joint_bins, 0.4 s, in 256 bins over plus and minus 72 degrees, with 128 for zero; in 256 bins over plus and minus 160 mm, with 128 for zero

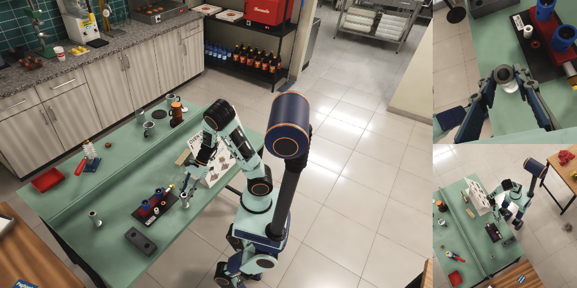R joints -14 26 -44 141 76 61 21, 376 31 93, 27 59 -76, 91 -41 1, 34. Torso joints 370. Base. Camera -18 810 1199, 21 -72 -66, -96 -30 1

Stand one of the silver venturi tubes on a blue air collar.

123 118 125 128 123 124 141 0 128 128 128 128
